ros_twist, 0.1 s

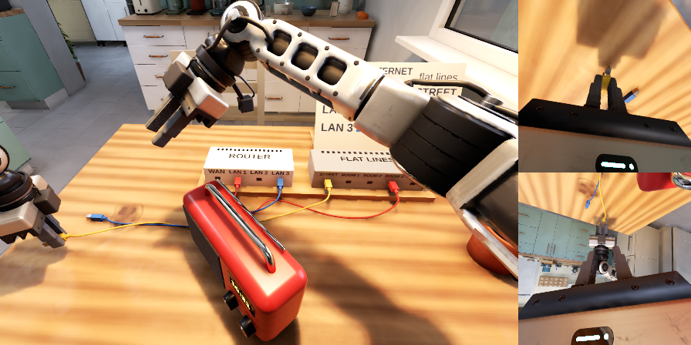R 456 206 1014, -26 70 -66, -79 -55 -27, 28. L 371 439 806, 3 -2 -100, 89 45 2, 12. Base. Camera 124 7 1223, 76 7 -65, 9 -100 0

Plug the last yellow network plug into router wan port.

right_twist: {linear: {x: 0.000, y: 0.000, z: 0.000}, angular: {x: 0.00, y: 0.00, z: 0.00}}
right_gripper: {position: 0.028}
left_twist: {linear: {x: 0.024, y: -0.070, z: 0.061}, angular: {x: -0.12, y: -0.37, z: -1.42}}
left_gripper: {position: 0.000}
cmd_vel: {linear: {x: 0.000, y: 0.000}, angular: {z: 0.00}}
